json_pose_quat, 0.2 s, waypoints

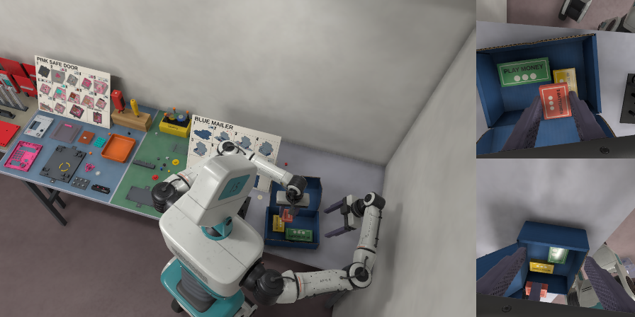R 495 -234 134, -30 40 -87, -80 -60 0, 100. L 419 -78 115, -3 1 -100, -60 80 2, 45. Base. Camera -284 -373 1696, 41 34 -84, 66 -75 2
{"right": {"position": [0.495, -0.234, 0.134], "rotation": [0.115, -0.863, 0.435, 0.229], "gripper": 0.100}, "left": {"position": [0.419, -0.078, 0.115], "rotation": [0.013, 0.315, -0.949, -0.009], "gripper": 0.045}, "base": [0.000, 0.000, 0.000]}

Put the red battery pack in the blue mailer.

{"right": {"rotation": [0.115, -0.863, 0.435, 0.230]}, "left": {"position": [0.456, -0.103, 0.093], "rotation": [0.003, 0.311, -0.950, 0.000], "gripper": 0.035}}
